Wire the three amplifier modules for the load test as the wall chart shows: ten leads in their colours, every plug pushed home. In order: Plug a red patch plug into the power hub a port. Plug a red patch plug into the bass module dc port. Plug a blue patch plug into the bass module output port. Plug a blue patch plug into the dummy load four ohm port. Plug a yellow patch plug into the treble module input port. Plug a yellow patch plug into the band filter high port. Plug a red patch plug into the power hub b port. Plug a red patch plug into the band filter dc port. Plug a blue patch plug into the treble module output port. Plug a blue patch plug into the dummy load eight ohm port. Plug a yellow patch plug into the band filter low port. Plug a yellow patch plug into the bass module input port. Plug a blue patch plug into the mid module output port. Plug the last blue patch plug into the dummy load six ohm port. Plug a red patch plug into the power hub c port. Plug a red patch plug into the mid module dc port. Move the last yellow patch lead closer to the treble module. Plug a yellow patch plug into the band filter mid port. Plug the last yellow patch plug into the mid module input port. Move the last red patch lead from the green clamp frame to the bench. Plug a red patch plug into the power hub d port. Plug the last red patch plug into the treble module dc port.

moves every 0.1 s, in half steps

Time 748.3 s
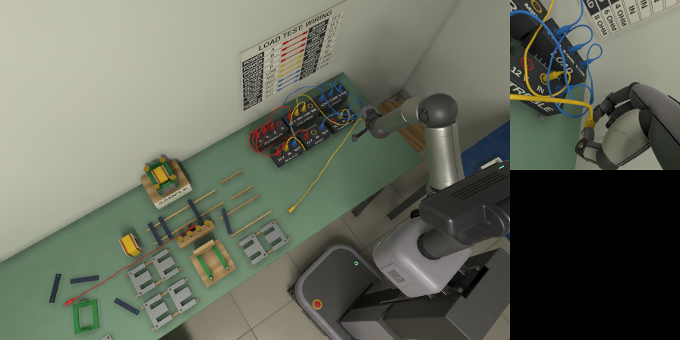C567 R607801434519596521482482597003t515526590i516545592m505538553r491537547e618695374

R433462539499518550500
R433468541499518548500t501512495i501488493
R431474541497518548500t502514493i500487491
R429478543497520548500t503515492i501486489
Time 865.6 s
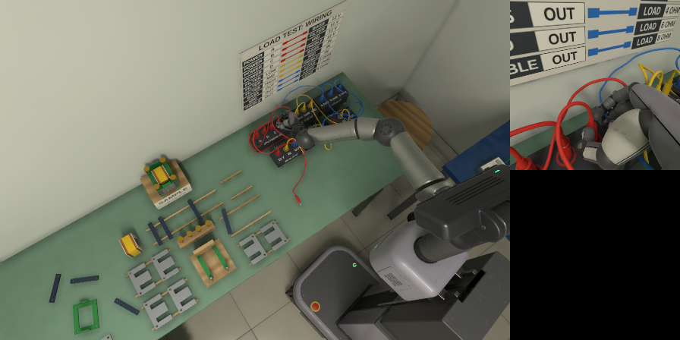C567 R525813438433568529539499592005t515527590i515551592m506536563r492533555e606745387

Ri501495500
Rt500502500i501495500
Rt500501499i500497498
Rt501508496i502491495m500500498r500501498
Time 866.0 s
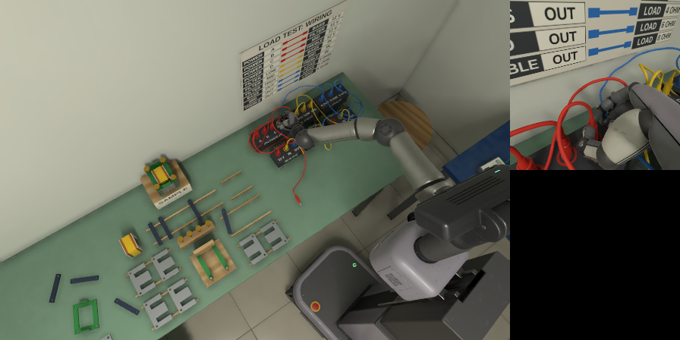C567 R525813438433568529539499592002t515528590i516548592m506536563r492533555e606745386

Rt502515492i503485490m500500497r500500497
Rt502516491i503484489
R502498498t502516491m500500497r500500498
R504498498t503517490i503483488m500500497r500500498
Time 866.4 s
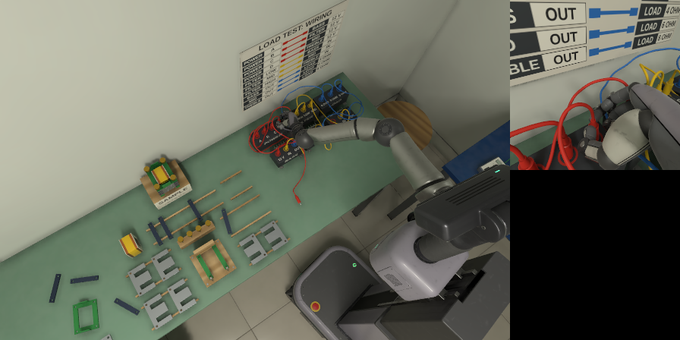C567 R524813438433568529539499592000t514529590i516547592m506536559r492534552e606745386

Rt503518490r500500498
Ri502488493m500500497r500500498
Rr500500498
Rt502514492m500500497r500501498
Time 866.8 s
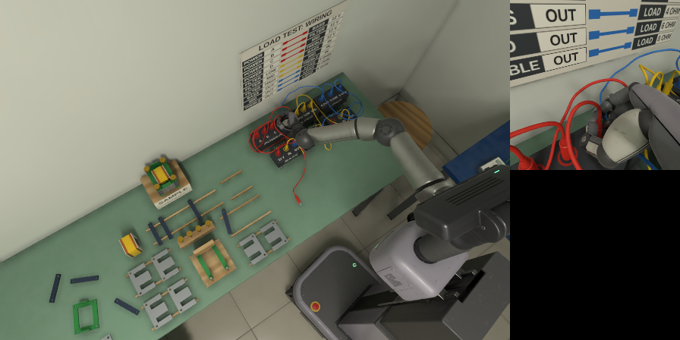C567 R524813438433568529539499592000t515533589i517541589m506536556r492534549e606745387

Rt503516491i503487491
Ri503486490m500501498r500501499
Rr500501499
R500508498t502517489
R500514496t503517489
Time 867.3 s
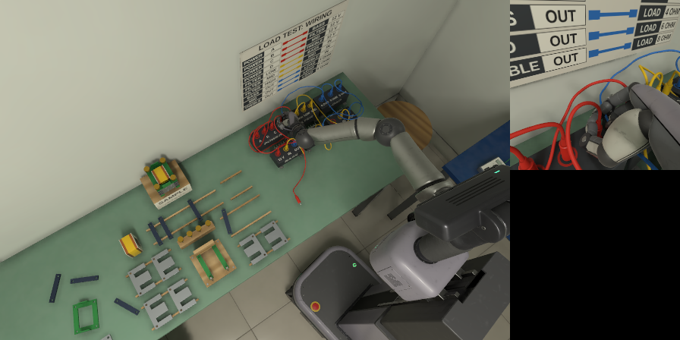C567 R524812438433568529539499592000t515534589i516541590m506537553r492535548e606745387

R502518494r499501499
R506522494
R506524498
R506528502
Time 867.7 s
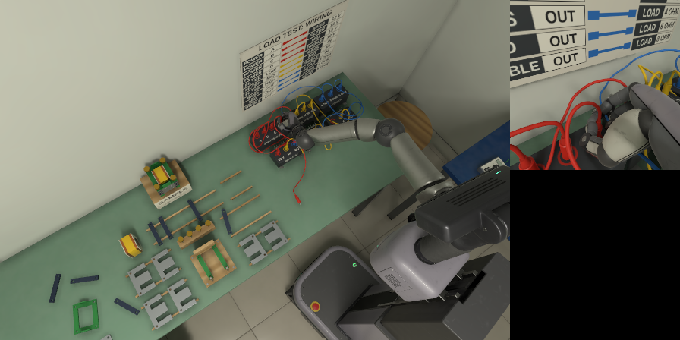C567 R525813438432568529539499592000t515534589i517541590m506537553r491536547e606745387

R504532504
R500534504i503485489
R500534500
R502534498
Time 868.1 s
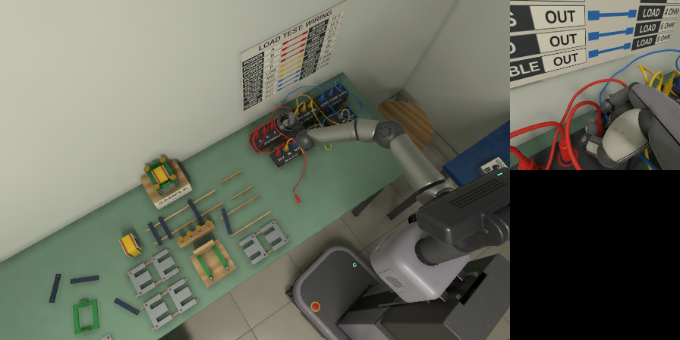C567 R524813438432567530539498592000t515534589i517541590m506537553r491536547e605746386

hold
hold
hold
R504518498t503517490i503486490
R504506498t502511494i502492494m500500502r501499502
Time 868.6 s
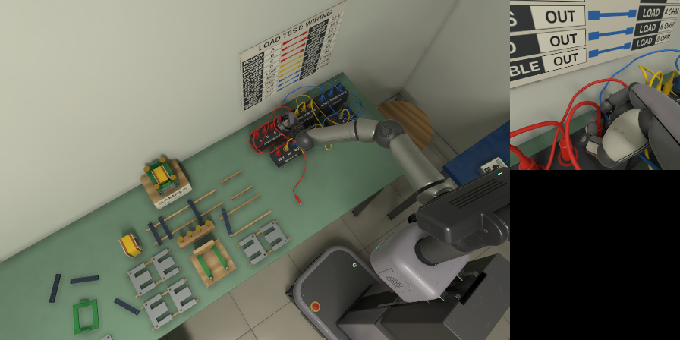C567 R524813438432568530539498592000t515534589i517541590m506537553r491536547e605746386

R504498498t500499500i499504500m500499506r501498505
R504494498t500491501i498513501m500499507
R504490498500500500500t500490502i498515502m499500504r500498506
R504488500t500492501i498515502m499500502r500499505
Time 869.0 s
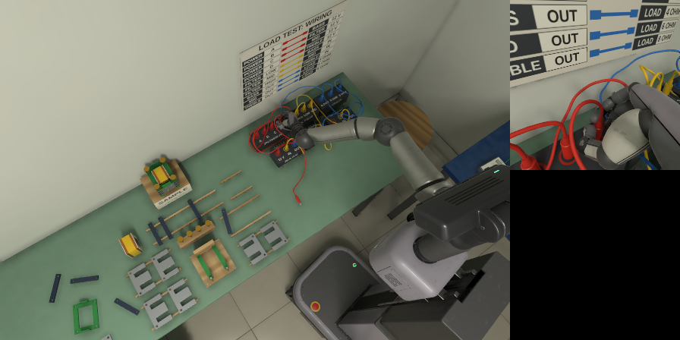C567 R524812438433569528538499592000t515529590i516547590m506536559r492534551e606745387

R504478500i499508501m500500502
R504472496i500501500m500500503
R512472492i500498500
R520474488i500497500
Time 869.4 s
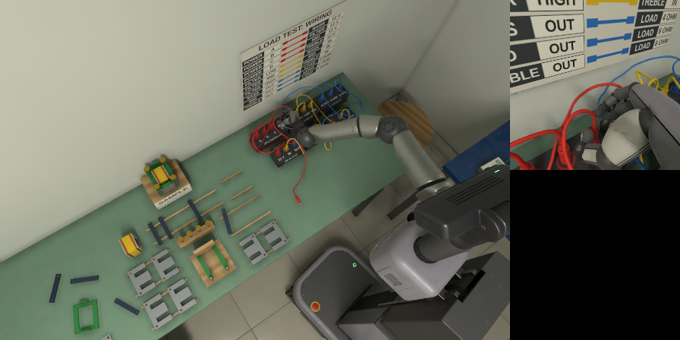C567 R525809438433568529539499592011t515524590i514557591m505536562r492533556e608742387

R526480488
R526484486
R520488490
hold
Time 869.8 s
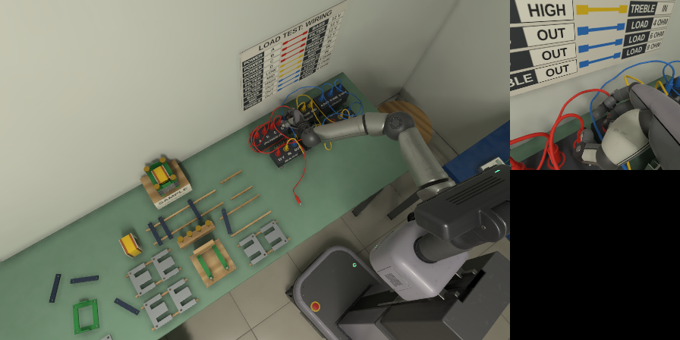C567 R529807436433568529539499592010t515523590i514555591m505536562r492533556e612739389

hold
R502498496
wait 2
Rt500501500
Rt500503499i501497499m500500499r500500499
Rt500501500i500499500m500501500r500501500
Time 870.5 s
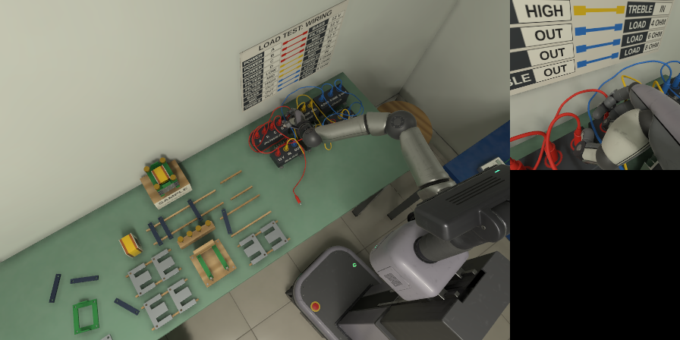C567 R530806436433568529539499592008t515525590i515554591m505536562r492534555e613739389

Rt500504499i501496499m500500499r500500499
R500496498t500499500i500500501m500500501r500500501
R500478496t500499501
R502456496t500499501
R506430488500494500500
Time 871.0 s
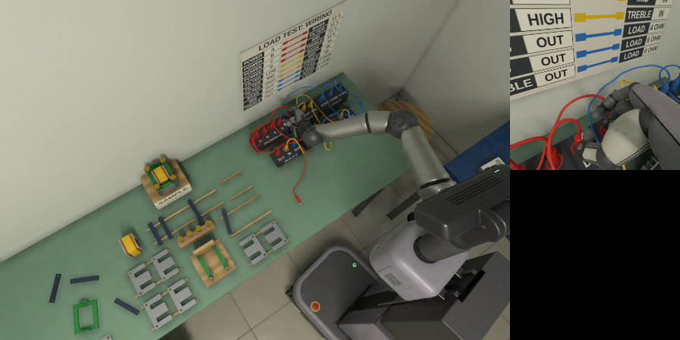C567 R530803436433568529538499592008t515525591i515554592m505537563r492534556e613737389

R510416480500486498500
R512422466500474498500r500500499
R511440454498462496500e566460505
R511464446498454494500e568474505
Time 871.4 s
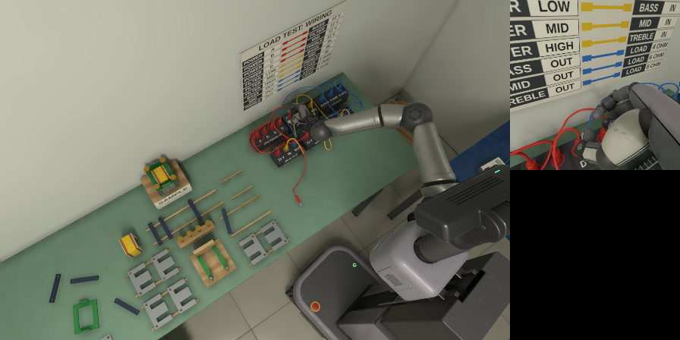C567 R532792431431569519525499597008t515525591i515554592m505537563r492534555e621730390

R509480442500448494500
R507492440500446494500
R507498440500446494500t500498500i500502500
R507500440500446492500
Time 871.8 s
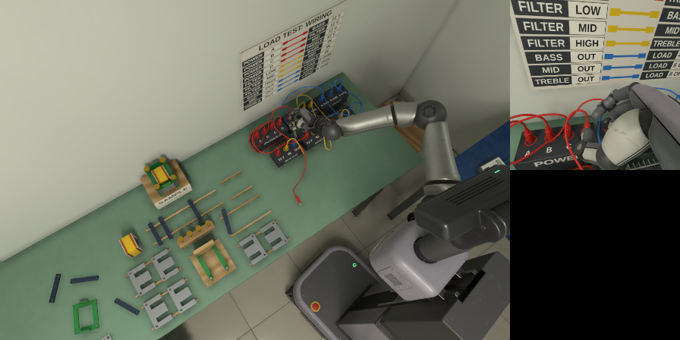C567 R533791421431572499497499600009t515524591i515555592m505537563r492534555e630727391

R507502440500448494500
R507502440502448494500
R505504440502448494500
R505508442502446494500
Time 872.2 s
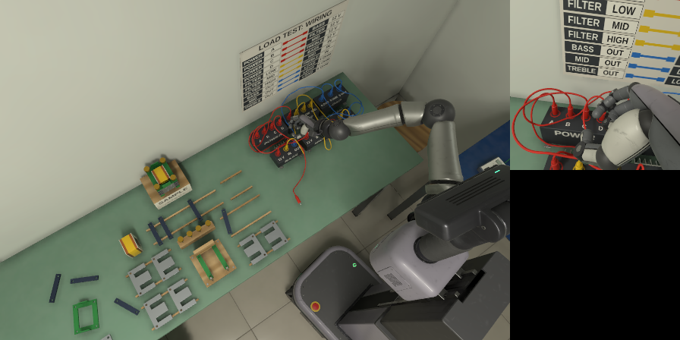C567 R535792412436574481470498595010t515523591i515556592m505537563r492534555e635725390

R505508442502446494500
R505512442502446494500
R505512444504448494500
R505516444504448494500
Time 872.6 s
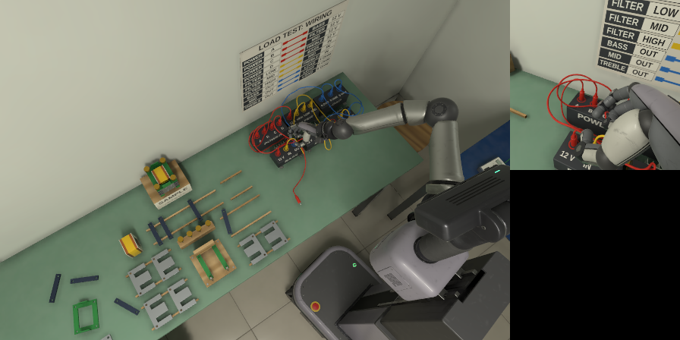C567 R536794403446577465444498583010t515523591i515556592m505537563r492534555e636722390

R503518444504448494500
R503522446504448494500
R503524446506448496500
R503524446506448496500
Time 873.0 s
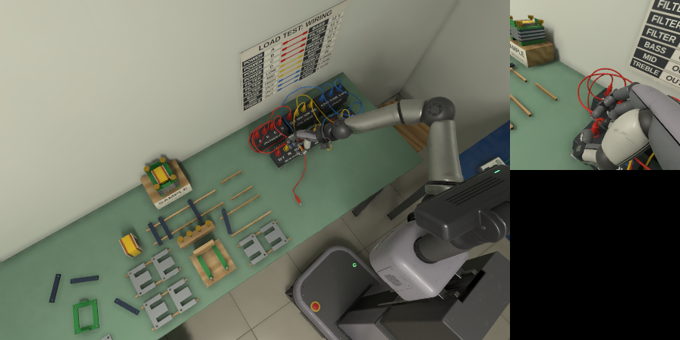C567 R537797394460579454423498564010t515523591i515556592m505537563r492534555e633720389

R503528446506446496500
R503530446506446496500
R503532446506446498500
R503532448506448498500
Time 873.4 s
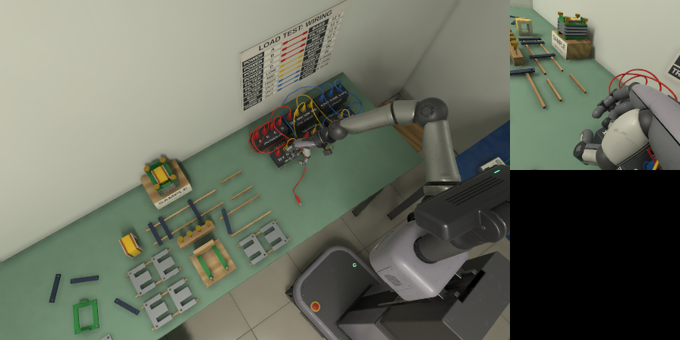C567 R538801387474581448410498542010t515523591i515556592m505537563r492534555e628722389

R501534450506448498500
R501536452506448498500
R501538454506448498500e450524499
R501540454506448500500e450524497
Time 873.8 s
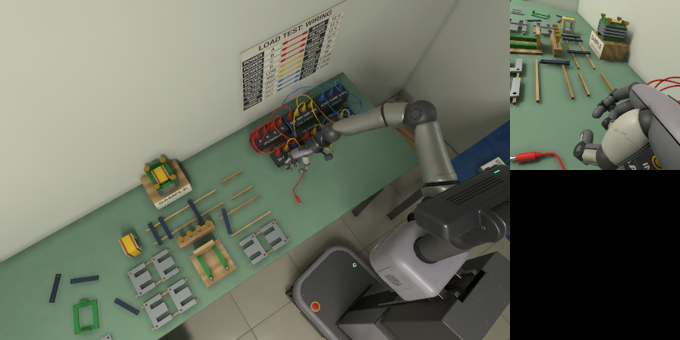C567 R539808379492583446401498512010t515523591i515556592m505537563r492534555e622725389

R501542456506448500500
R501544456506448502500
R501546458508448502500
R499546460508448502500
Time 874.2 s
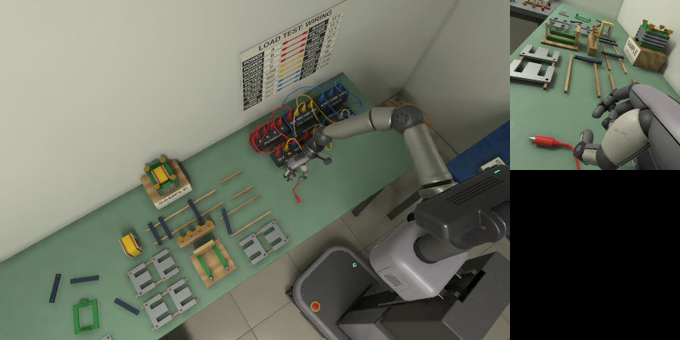C567 R540814373504585448401497487010t515523591i515556592m505537563r492534555e614730388

R500546464508448502500
R500544466506452502500
R502540470504458502500
R502528478502472502500
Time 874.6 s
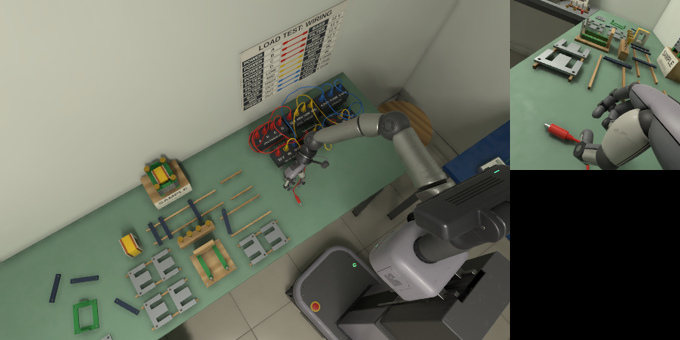C567 R540822368518587454409497459010t515523591i515556592m505537563r492534555e606735386

R500514488502484500500
hold
hold
hold
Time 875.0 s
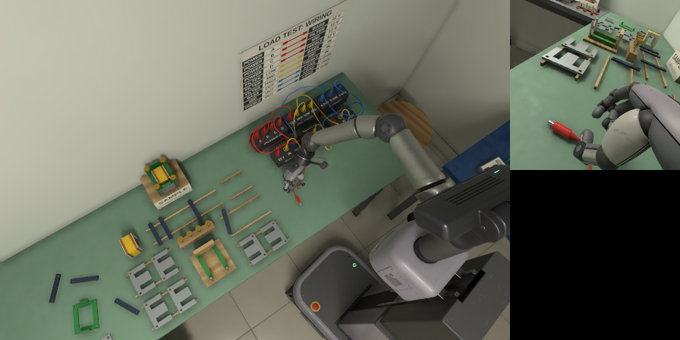C567 R540823367520587455411497455010t515523591i515556592m505537563r492534555e604737386

hold
R506510488
R510520478
R516530470
R516534468
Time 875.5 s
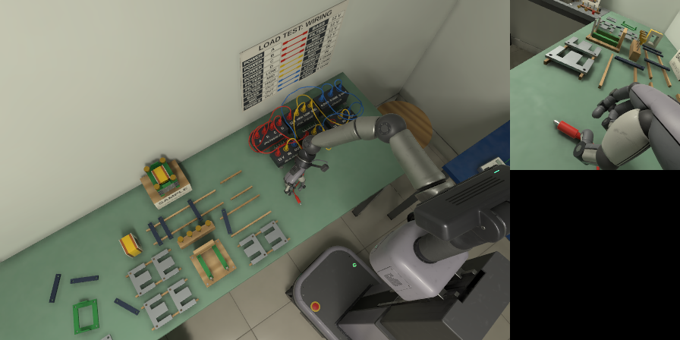C567 R542826365520587455411497455010t515523591i515556592m505537563r492534555e604738386

R514534474
R510534480
R504530488
R502526494
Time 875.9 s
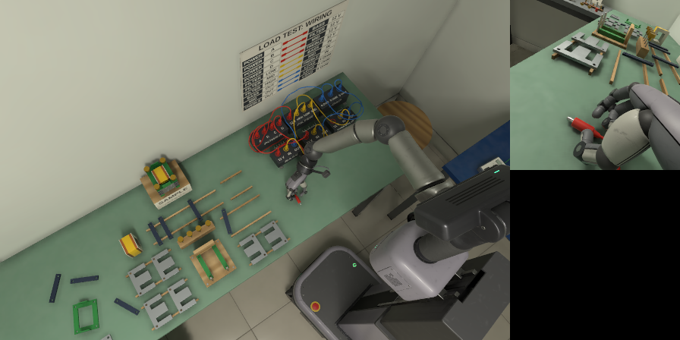C567 R543831362520587455411497455010t515523591i515556592m505537563r492534555e604741386

R500520496
R500516498
hold
R500508498
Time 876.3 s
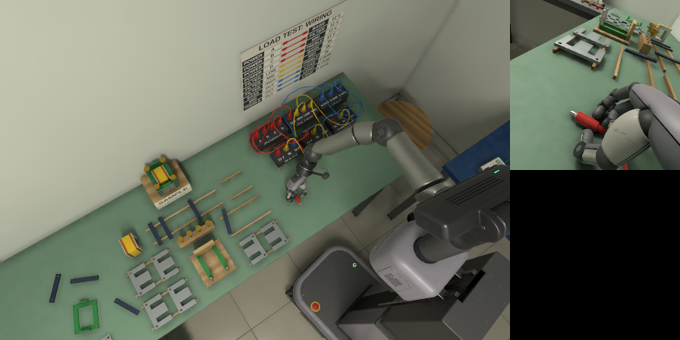C567 R543834361520587455411497455010t515523591i515556592m505537563r492534555e604744386

Ri499500500
hold
Rt499499500
Rt499505500i500495500
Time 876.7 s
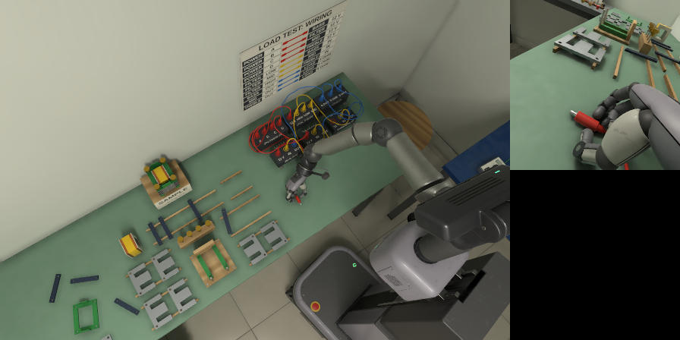C567 R543834361520587455411497455010t515523590i514555592m505537563r492534555e604744386

Ri501495500
Ri501495500
Ri500495500
Ri500495500
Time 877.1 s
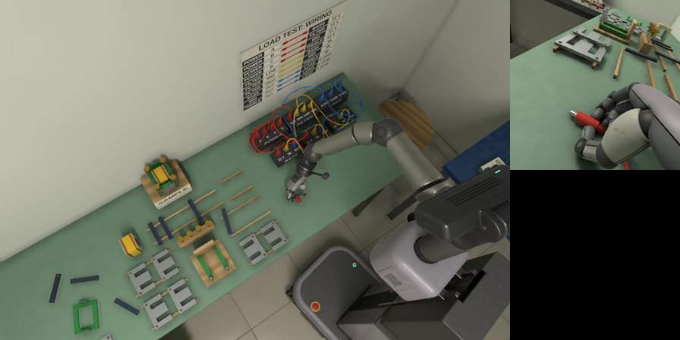C567 R543835362520587455411497455003t515527590i515550592m505537563r492534555e604744386

Rt499500501i500499500
Rt500501499i501496498m500500499
Rt500506497i501492496m500500497r500500498
Rt500509496i502490495
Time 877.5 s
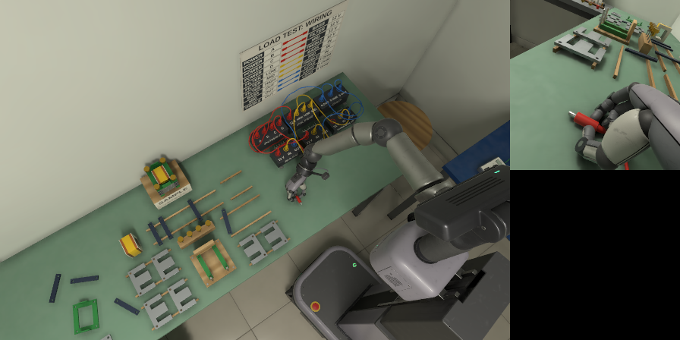C567 R543835362520587455411497455002t516528590i515547591m505537561r492534555e604744386

Ri502491495m500500497r500500497
R500496498m500500497
R500490498t500509496i501491495r500500498
R502476500m500500497r500500498
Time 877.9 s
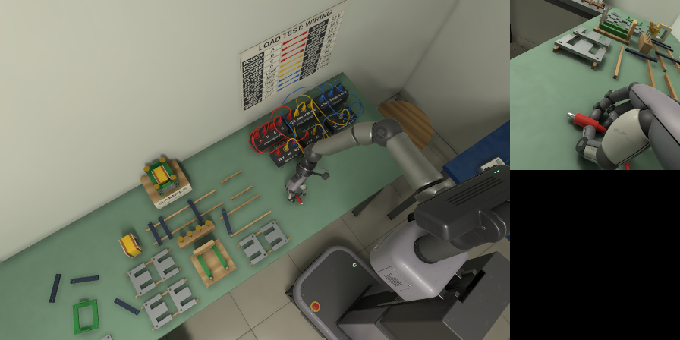C567 R543834361520587455411497455001t515528590i518547591m505537558r492534552e604744386

R504462506t500506498i499494497r500500498
R508450514t501504499i498496498m500500497r500500498
R512442524r500501498
R512448524m500501498
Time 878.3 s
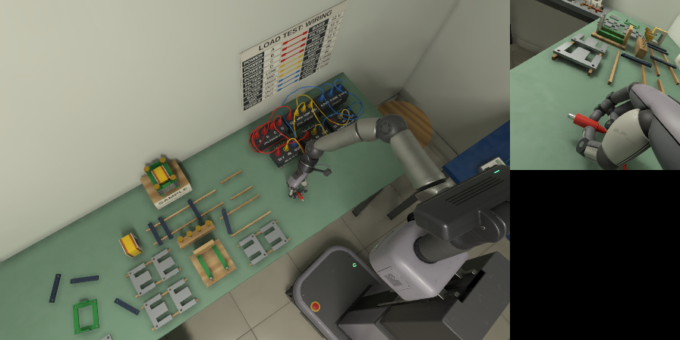C567 R544828363520587456411497455002t515527590i516547592m505537554r492534549e606739387

R508464518
hold
Rt500504498r500501499
hold
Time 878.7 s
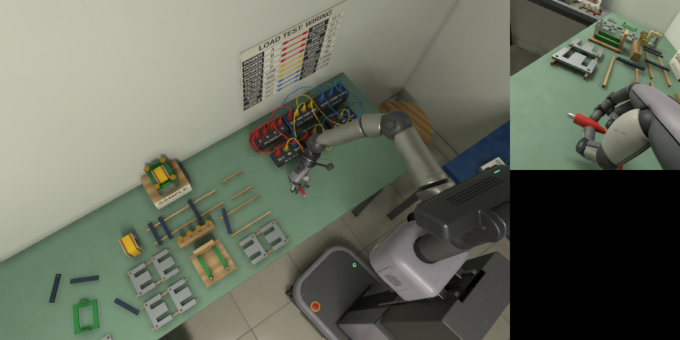C567 R545824366520587455411497455002t515527590i516547592m505538553r492535548e608736387

hold
hold
Re514512506
Re528526512
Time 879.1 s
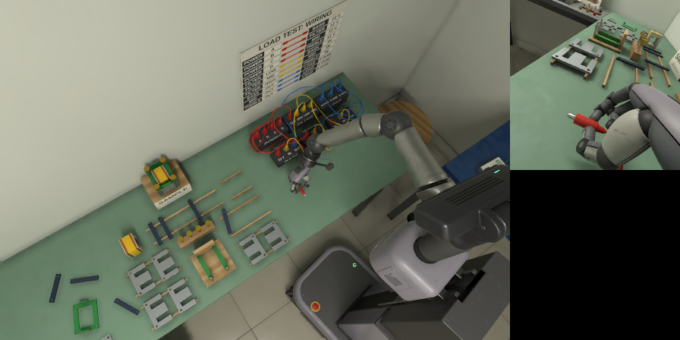C567 R545824366520587455411497455002t514527590i516547592m505538553r492536547e608736387

Re534534514
Re538540515
hold
R502494502502500502500
